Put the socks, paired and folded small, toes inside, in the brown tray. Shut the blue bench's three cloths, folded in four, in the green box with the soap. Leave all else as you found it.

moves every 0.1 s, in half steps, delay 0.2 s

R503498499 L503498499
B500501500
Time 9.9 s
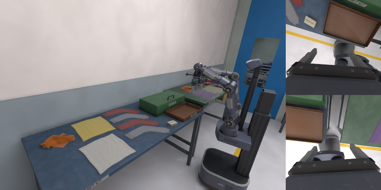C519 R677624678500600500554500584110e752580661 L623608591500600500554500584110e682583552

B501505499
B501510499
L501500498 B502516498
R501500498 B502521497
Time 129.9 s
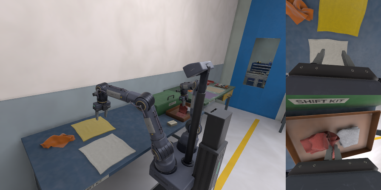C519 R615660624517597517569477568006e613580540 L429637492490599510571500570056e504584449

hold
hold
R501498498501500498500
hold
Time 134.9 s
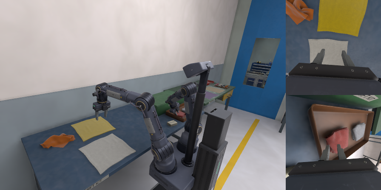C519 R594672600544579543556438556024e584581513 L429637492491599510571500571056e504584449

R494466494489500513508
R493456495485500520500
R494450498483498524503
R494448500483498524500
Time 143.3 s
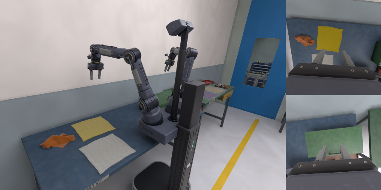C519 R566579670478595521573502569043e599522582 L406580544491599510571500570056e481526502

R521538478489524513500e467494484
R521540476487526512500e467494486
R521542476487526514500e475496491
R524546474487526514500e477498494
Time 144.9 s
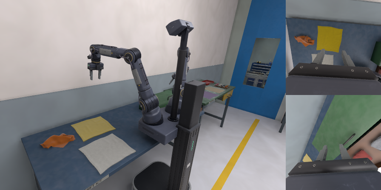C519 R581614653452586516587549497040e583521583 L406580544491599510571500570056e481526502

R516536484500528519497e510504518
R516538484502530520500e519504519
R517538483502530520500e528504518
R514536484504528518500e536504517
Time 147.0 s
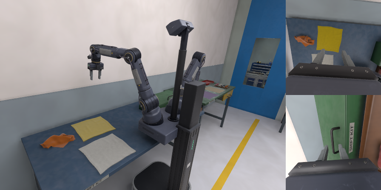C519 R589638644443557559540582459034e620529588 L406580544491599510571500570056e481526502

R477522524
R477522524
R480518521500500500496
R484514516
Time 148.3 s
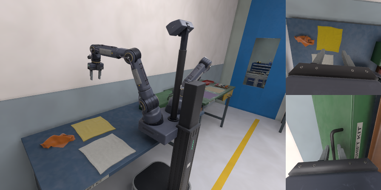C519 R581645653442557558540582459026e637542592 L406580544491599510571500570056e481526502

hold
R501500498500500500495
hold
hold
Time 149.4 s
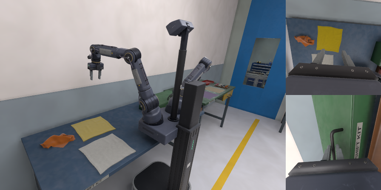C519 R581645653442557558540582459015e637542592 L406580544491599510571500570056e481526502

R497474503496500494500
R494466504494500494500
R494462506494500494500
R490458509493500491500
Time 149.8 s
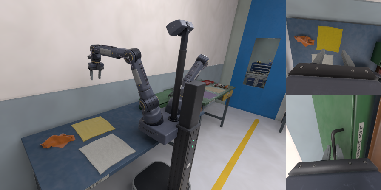C519 R580642653445562556543579456016e629536591 L406580544490599510571500570056e481526502

R488456511491500488500
R485452514489500488500
R481452517489500488500e346480486
R480450521489498488500e369494480
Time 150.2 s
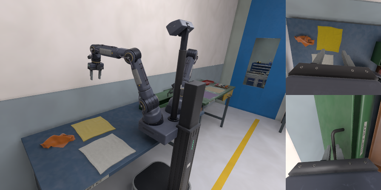C519 R579634655450570551549572450016e603524590 L406580544490599510571500570056e481526502

R478450522489498490500e392504477
R480458521491500490500e414508480
R484468516492500493500
R490480509
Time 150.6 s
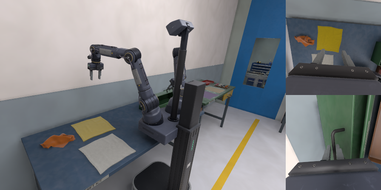C519 R576625658456577545554563445016e574522587 L406580544490599510571500570056e481526502

hold
R497496503502500501500
hold
hold
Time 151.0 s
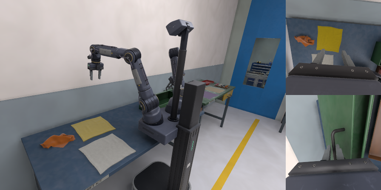C519 R574621660459581542557559442016e566523585 L406580544491599510571500570056e481526502

R493488508500500500500
R487478512497498497500
R481470519496498494500
R477466524496500494500
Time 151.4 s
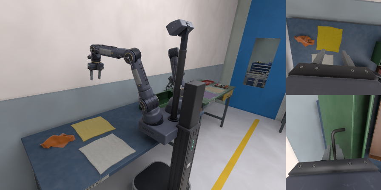C519 R573620661460582541557558442016e565524585 L406580544491599510571500570056e481526502

R474464527495500496500
R470462530495500496500
R467464533496500494500
R464464536496500494500
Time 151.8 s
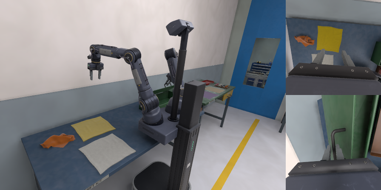C519 R569615664463585538559553440016e557526584 L406580544491599510571500570056e481526502

R463466538494498494500
R463468538494498494500
R463472538496500494500
R463474540496500494500
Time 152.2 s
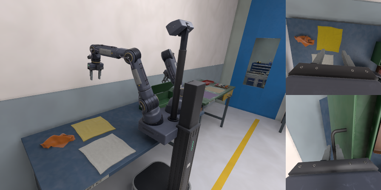C519 R562608671467588534562547437016e550529585 L406580544491599510571500570056e481526502

R460478541495500496500
R460480541493500495500
R461484539494500494500e473526535
R463488540496500494500e472530537
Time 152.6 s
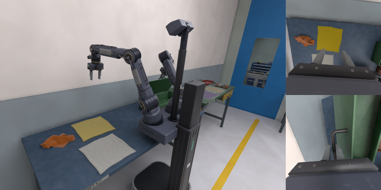C519 R553603680471591529564541435016e546532590 L406580544491599510571500570056e481526502

R460492541496500494500
R463496540496500494500
R464498536496498494500
R467498535495500496500
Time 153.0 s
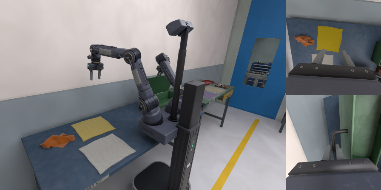C519 R545601689476594524566534433016e541538598 L406580544491599510571500570056e481526502

R468500531495500496500
R473502529495500496500
R474504527495500496500
R476504526497500497500
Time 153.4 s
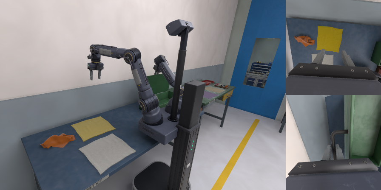C519 R538601696480596520567529432016e538543605 L406580544491599510571500570056e481526502

R481504519499500497500
R487504512499500497500
hold
hold
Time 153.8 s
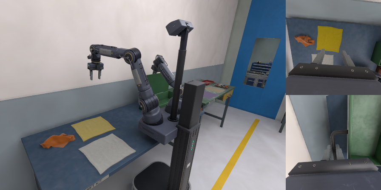C519 R533602700482597518568525431016e537548611 L406580544491599510571500570056e481526502

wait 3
R502498501
hold
hold
R503498499
hold
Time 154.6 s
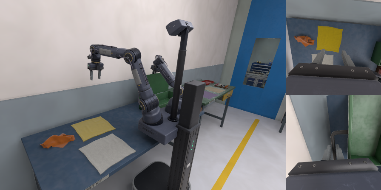C519 R533602701483597518568525431015e537549613 L406580544491599510571500570056e481526502

hold
R499500504499500497500
R493502508495500496500
R490506511494500494500
R487506512494500494500
R487506514492500493500
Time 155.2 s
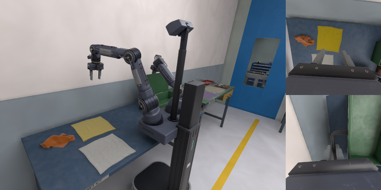C519 R532603702485598515568522430016e537550614 L406580544491599510571500570056e481526502

R487506514492500493500
R490506511494500494500
R494504506
R497502503498498499500
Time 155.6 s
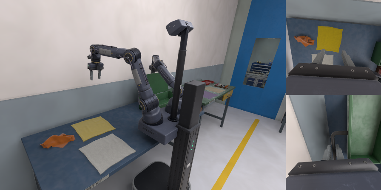C519 R529604706490599510569514429015e538556621 L406580544491599510571500570056e481526502

hold
R501498498500500500500
hold
R503498499500500500504
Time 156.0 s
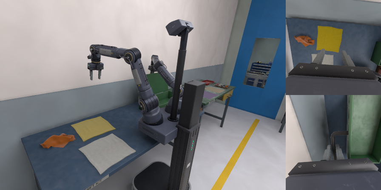C519 R528605706491599508570512430015e539558624 L406580544491599510571500570056e481526502

R503496497499500497500
R503492497499500497509
R503490497499500497500
R505490498497500497500
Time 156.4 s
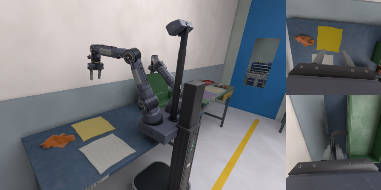C519 R528604706492599508570511429015e539558624 L406580544491599510571500570056e481526502

hold
hold
hold
hold
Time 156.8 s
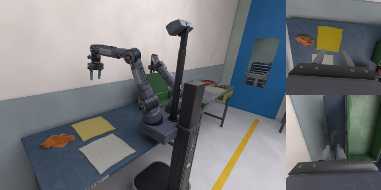C519 R528603706494600507570509429024e540559626 L406580544491599510571500570056e481526502

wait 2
R503488497
R503474497501500503500
R504464495503500503500
R504462495503500503500e507492498
R504460495505500504500e505490498 L502500501500502500500
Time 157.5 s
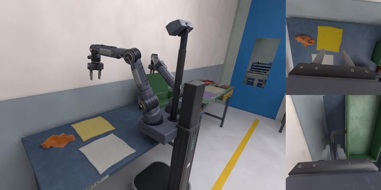C519 R528601706493600507570509429024e541558626 L406580544491599510571500570056e481526502

R506458496504500506500e508488494 L503502503500504500497
R505460493507500509500e507478486 L507504505500506500500
R506462494511500510500 L510506508500510500500
R506462489514500513500 L511508510498514499500
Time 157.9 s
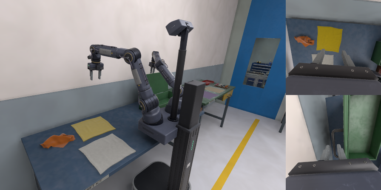C519 R529593705490599510570514430024e542555624 L406580545491599510572500569056e481526502

R508464490516500516500 L514510513497516501500
R509468486516500516500 L517514519497520501500
R512472483512500513504 L517516519498522499497
R512476470508500507500 L518518521498524499500
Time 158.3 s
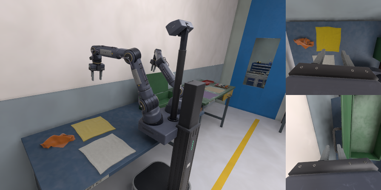C519 R530585704481596519568527432024e543548617 L408582547492599509578501563053e481526502

R515480457505500504508 L519520524498528499500
R518482436503500503500e494466432 L523522525497530501500
R519484422503500503504e494466420 L524524528497530501500
R514488418 L526524528497532501500
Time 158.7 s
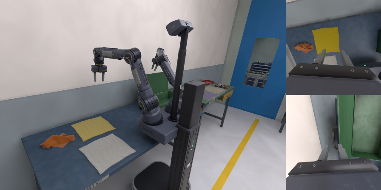C519 R532581698475593525566536434032e544540607 L411586552494599509588501548050e481526503

R509492420 L525524530498534499497
R500500426 L527524533498536499500
R491506429 L527526533496536499500
R484512431497500497500 L527526533496536501500
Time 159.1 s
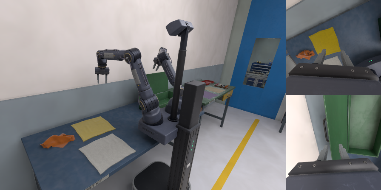C519 R535578683473593527565538434036e543533589 L416591558495600508596503526050e481527504

R481518428496500494500e475506438 L527526533497536501500
R476526422494500494500e471512437 L529528533497536501500
R471532418492500493500e474516434 L527528533497536501496
R470536417492500493500e478520435 L529528533496536499500
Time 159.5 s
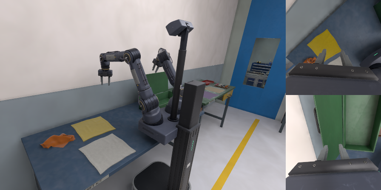C519 R531581668475593526566536434036e541532575 L422597565497600507600503500047e480527508

R470538417490500492500e476522436 L528526535496536499500
R468540421490500492500 L527524533497536501500
R466544422491500490500 L527526533497536501500
R466546422491500490500 L525524530498534499500
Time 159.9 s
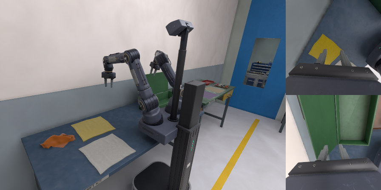C519 R525588651480596521567529432036e536536561 L427603572499600504597502474043e479528512

R466544427491500490500 L524522528498532499497
R465542431490500492500 L524522528497530501500
R466542435492500493500e482532460 L522522527497528501496
R470538445492500493500e482532466 L521518524498526499500
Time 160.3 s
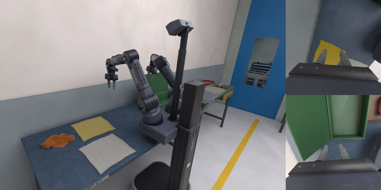C519 R517597636486598515569520430036e532541549 L432608579500600503587501451043e477529516

R472536452492500493500 L520516522498524499500
R476530460493500495500 L518514521497522501500
R480524467495500496500 L515512518497518501500
R490514482 L509506510500510500500
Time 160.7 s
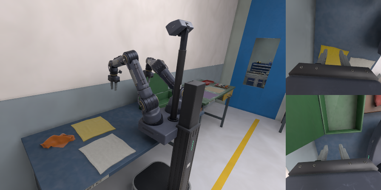C519 R510606624492599509570512429036e529548542 L436613584500600501576500435039e476531520

R498504495498500499500 L506502502
R503500499
L503498499500500500500
hold
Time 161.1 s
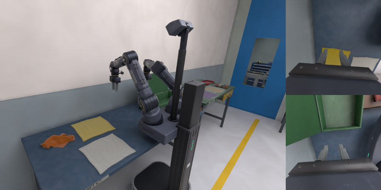C519 R507609620494600507570509429036e528550539 L437615586500600500571500429039e476532522

hold
B499501500
B496505500
B492511500
B487518500
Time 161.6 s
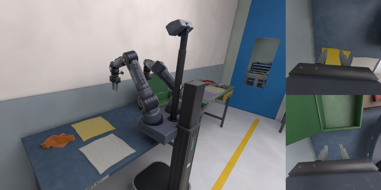C519 R507609620494600506570509429036e528550539 L437615586500600500570500429039e476532522

L501498496 B483524500
B479530500
B475535500
B471540500
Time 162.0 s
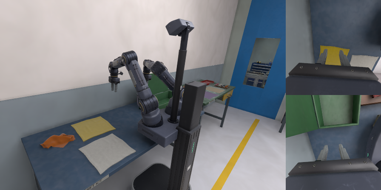C519 R506609612494600506570509429036e527549531 L436614578500600500571500429039e475532514

B468545500
B465550500
B463552500
B459556500
